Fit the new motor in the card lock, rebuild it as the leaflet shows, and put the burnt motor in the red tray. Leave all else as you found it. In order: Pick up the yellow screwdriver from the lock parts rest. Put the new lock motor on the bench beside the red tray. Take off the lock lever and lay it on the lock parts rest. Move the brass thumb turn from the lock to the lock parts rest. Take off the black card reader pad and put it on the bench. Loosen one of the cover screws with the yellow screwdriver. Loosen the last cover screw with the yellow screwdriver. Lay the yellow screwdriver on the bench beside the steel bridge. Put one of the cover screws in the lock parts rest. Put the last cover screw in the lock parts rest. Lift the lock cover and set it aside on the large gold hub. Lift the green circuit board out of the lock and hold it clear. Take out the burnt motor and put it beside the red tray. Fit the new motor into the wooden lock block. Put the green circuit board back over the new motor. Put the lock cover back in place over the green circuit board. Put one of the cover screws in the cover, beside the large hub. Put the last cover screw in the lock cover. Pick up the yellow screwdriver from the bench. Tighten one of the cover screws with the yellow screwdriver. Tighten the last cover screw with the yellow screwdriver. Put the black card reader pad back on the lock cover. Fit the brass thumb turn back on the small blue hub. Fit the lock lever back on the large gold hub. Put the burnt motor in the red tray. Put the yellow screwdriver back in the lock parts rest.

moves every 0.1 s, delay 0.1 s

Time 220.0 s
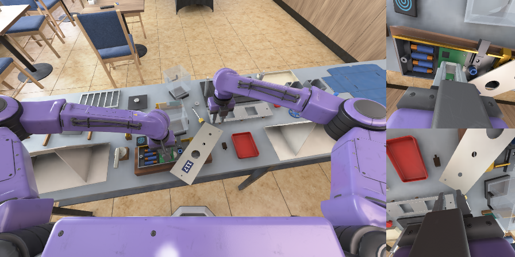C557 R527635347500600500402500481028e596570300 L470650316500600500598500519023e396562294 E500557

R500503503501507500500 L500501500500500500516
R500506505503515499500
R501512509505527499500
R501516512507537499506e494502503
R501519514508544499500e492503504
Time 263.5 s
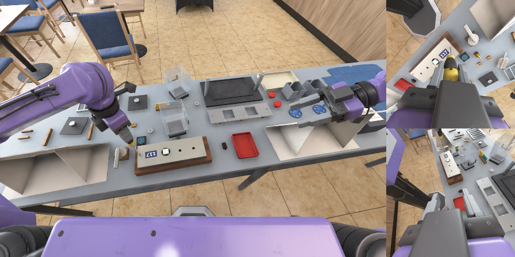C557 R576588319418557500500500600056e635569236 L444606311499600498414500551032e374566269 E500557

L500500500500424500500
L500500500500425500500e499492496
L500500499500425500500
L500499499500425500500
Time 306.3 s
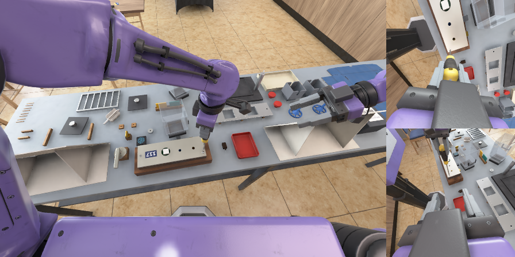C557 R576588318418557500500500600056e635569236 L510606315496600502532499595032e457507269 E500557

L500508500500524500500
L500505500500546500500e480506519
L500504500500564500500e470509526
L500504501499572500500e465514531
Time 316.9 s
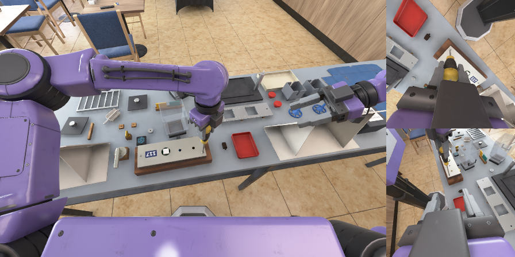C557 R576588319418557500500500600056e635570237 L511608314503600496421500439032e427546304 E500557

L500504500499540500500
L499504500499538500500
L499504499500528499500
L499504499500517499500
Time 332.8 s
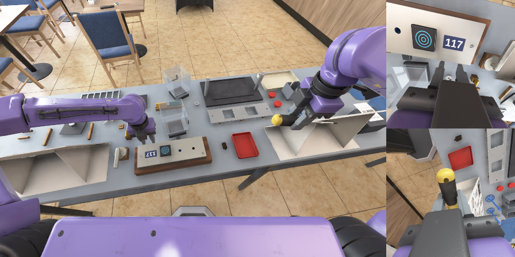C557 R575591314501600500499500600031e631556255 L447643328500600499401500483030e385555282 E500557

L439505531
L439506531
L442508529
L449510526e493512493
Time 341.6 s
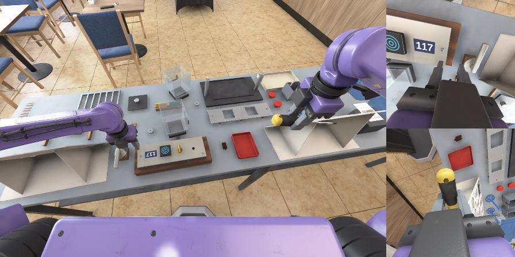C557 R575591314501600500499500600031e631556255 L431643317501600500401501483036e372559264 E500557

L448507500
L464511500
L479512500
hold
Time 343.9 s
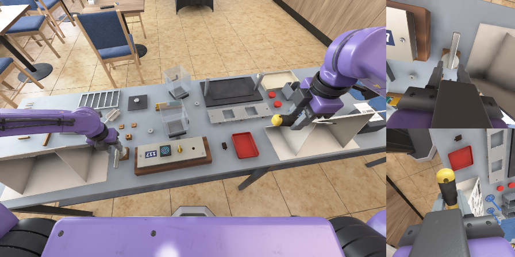C557 R575591314501600500499500600031e631556255 L416648317500600500401500484036e387530269 E500557

hold
hold
hold
hold
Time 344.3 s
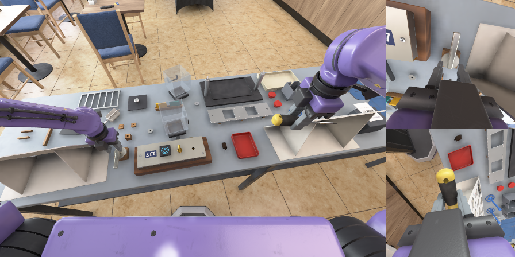C557 R575591314501600500499500600031e631556255 L416648317500600500401500484036e393526272 E500557

hold
hold
L501505500
L500511500
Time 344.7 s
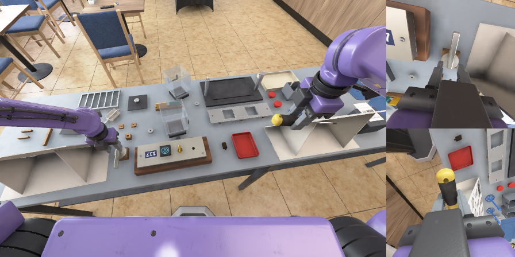C557 R575591314501600500499500600031e631556255 L416648317500600500401500484036e393526272 E500557

L500518501
L500522501
L500522500
L500519500
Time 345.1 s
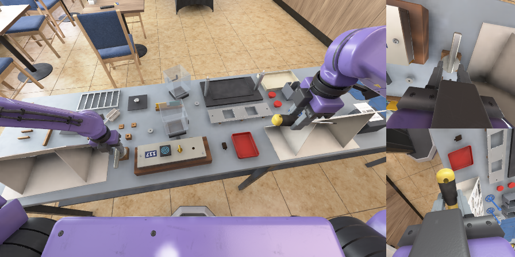C557 R575591314501600500499500600031e631556255 L416654317500600500401500484036e394529277 E500557

L500512499500500500500
L500506500500500500464
hold
hold
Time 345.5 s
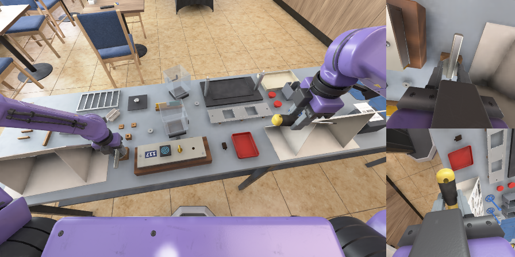C557 R575591314501600500499500600031e631556255 L416657317500600500401500484022e395531279 E500557

hold
hold
Le489507495
Le477515488
Le468524482
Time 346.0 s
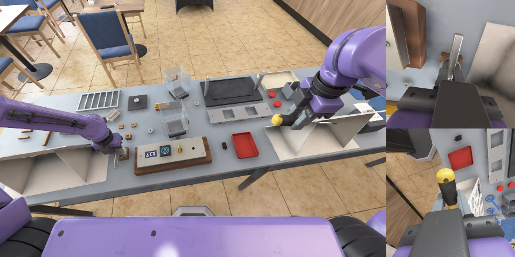C557 R575591314501600500499500600031e631556255 L416657317500600500401500484016e392532278 E500557

Le465529478
Le465534477
Le467537476
L500496500e473533478
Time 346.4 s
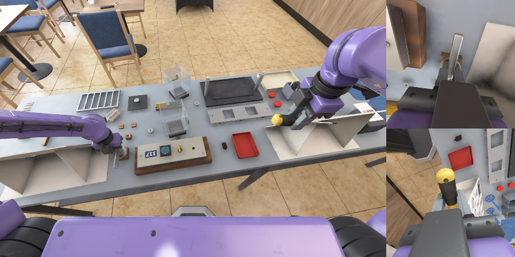C557 R575591314501600500499500600031e631556255 L416657317500600500401500484016e384539273 E500557

L500488500e481518479
L499476500e489503480
L500465500e493492479
L502453500500499501500e493490476
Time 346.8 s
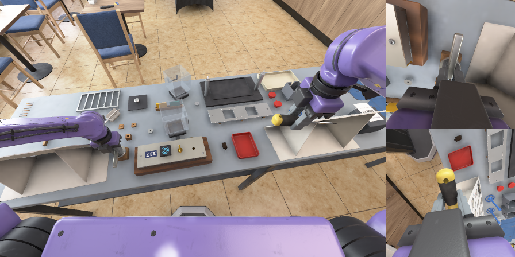C557 R575591314501600500499500600031e631556255 L416651317501600500401501484016e376546264 E500557

L507442500500497501500e496486476
L519441500499490500500
L538453501499480500500
L557470501499470500500
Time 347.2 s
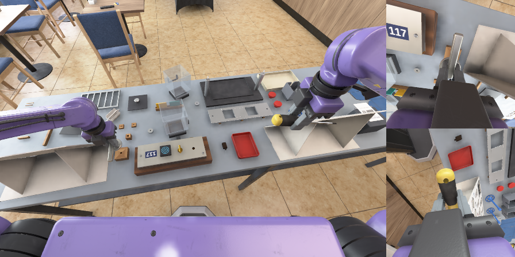C557 R575591314501600500499500600031e631556255 L419636318500600500402500478016e375542258 E500557

L570485502500464501500e549457544
L576494502500461500500
L578498501500460499500
L578500501500460499500
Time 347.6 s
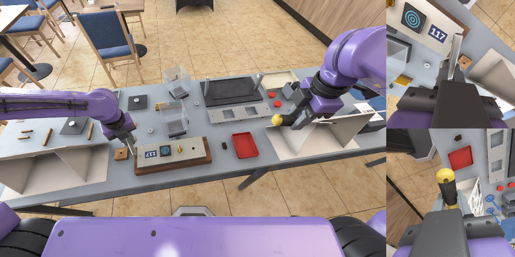C557 R575591314501600500499500600031e631556254 L443630319499600500421499438016e393526273 E500557

L578500500500460499500
L578500500500459499500
L579500501500459499500e576486524
L579500501500459499500e575491518
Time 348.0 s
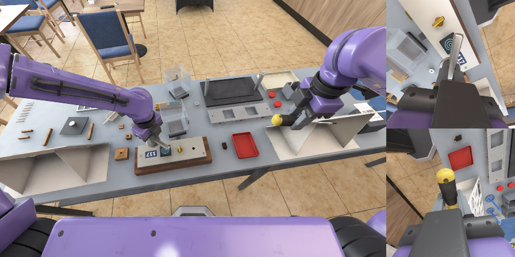C557 R575591314501600500499500600031e631556255 L467630319499600500456499410016e418519284 E500557

L579500501500459499500e575496513
L576502501501460499500e573500508
L573505501501462499500
L562511501501468499500
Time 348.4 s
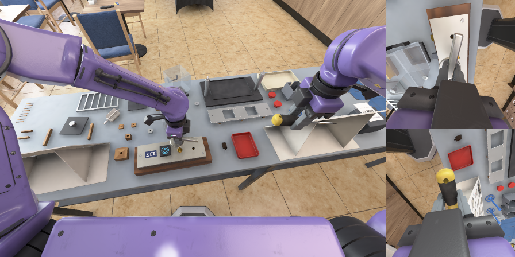C557 R575591314501600500499500600031e631556255 L491631320499600500499500400016e441518287 E500557

L542517500500479499500
L523519500500488499500
hold
hold
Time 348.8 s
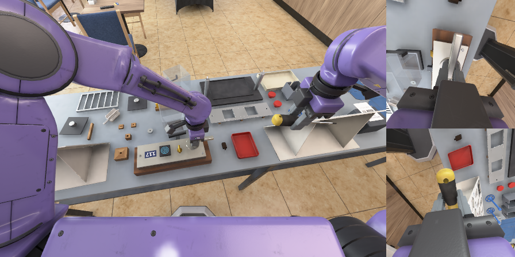C557 R575591314501600500499500600031e631556255 L502636320500600499518499402016e452521289 E500557

hold
hold
hold
L500503499
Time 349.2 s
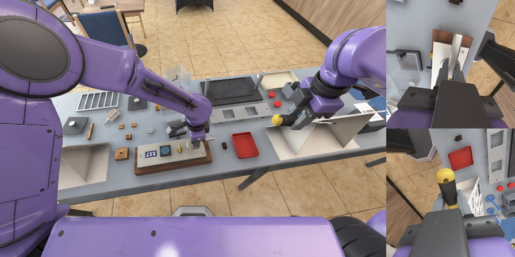C557 R575591314501600500499500600031e631556255 L502637320500600500518500402016e453522289 E500557

L500506499501501500500
L499509499
L500510499
L500511499
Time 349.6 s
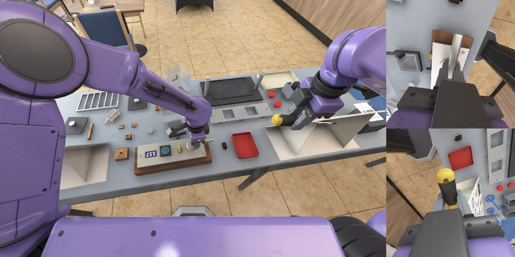C557 R575591314501600500499500600031e631556255 L502639320500600500517500402016e454522289 E500557

L500511499
L500508500
hold
hold
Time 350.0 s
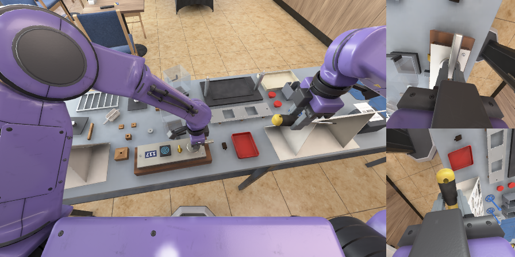C557 R575591314501600500499500600031e631556255 L502642320500600500517500402016e455524290 E500557

hold
hold
L499502499
L499506499
L499509499
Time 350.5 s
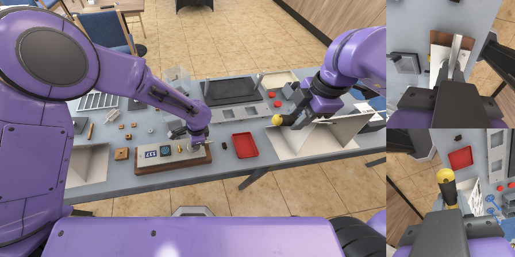C557 R575591314501600500499500600031e631556255 L502643320500600500517500402016e456525291 E500557

L500509500
hold
L500503500500500500516
hold
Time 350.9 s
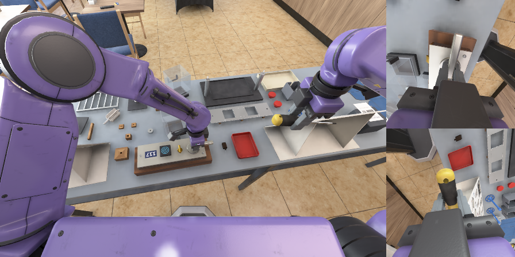C557 R575591314501600500499500600031e631556255 L502645320500600500517500401020e457526292 E500557

hold
hold
L500498500
L500491500
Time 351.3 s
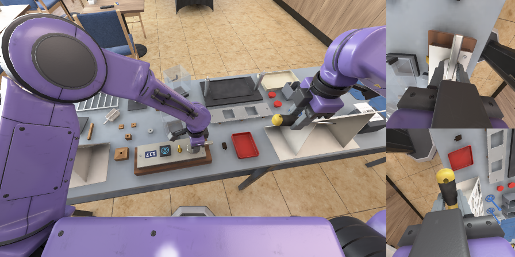C557 R575591314501600500499500600031e631556255 L502646320500600500517500401032e457526292 E500557

L501482500500499500500
L504475501500495500500
L510473502500488500500
L520480505500474500500
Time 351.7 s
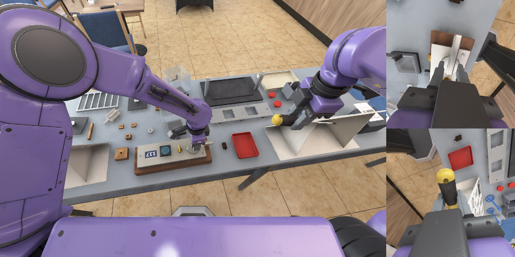C557 R575591314501600500499500600031e631556255 L503640320500600500520500402032e456524290 E500557

L529488507500464500500e518504497
L526496506500469500500e505513509
Le485519521
Le470523527
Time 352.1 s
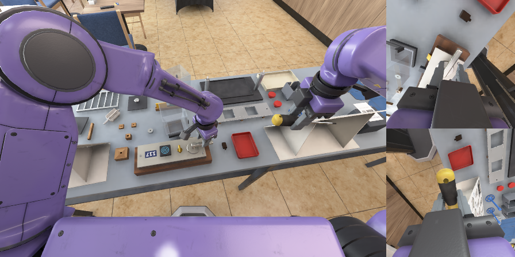C557 R575591314501600500499500600031e630556255 L511636322499600500552501414032e457525291 E500557

L500500501e463527528
Le462533528
L500500500e462538526
Le464542524
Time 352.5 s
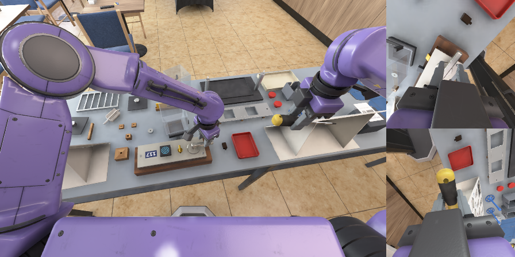C557 R575591314501600500499500600031e631556255 L512636322500600500553500415032e446534299 E500557

Le466547522
Le469551519
L499500501500499500500e473556516
Le477559512
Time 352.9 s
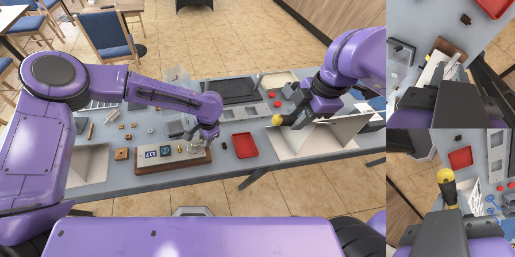C557 R575591314501600500499500600031e631556255 L512637322500600500553500415032e438546305 E500557

L500500501500499500504e482560508
L509501503500488500500e498545505
L522501507500472500500e518524503
L534501509501458500500e534502501
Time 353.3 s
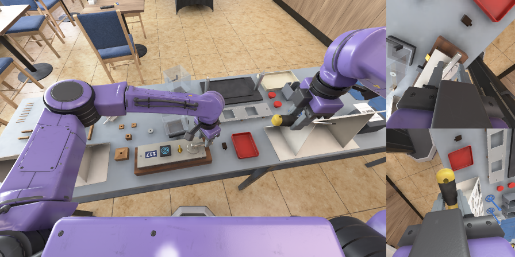C557 R575591314501600500499500600031e631556255 L514637323500600500562500422036e434566308 E500557

L541501510501450500500e543493499
L544501510501447500500e548492497
L544501510500446500500e549492494
L542509510500449499500e548502493
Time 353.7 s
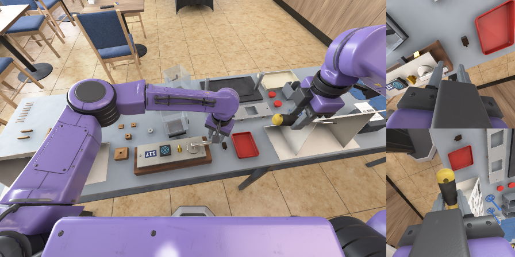C557 R575591314501600500499500600031e631556255 L525637326499600500592501460036e444564308 E500557

L539521510501452499500e546512491
L530536507501463499500e537522492
L520547505501475499500e526528492
L510548502e516527494
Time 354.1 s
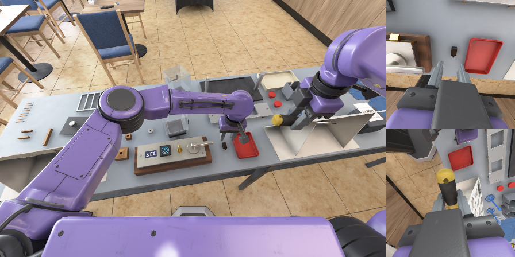C557 R575591314501600500499500600031e631556255 L537644329499600500600501509036e459566305 E500557

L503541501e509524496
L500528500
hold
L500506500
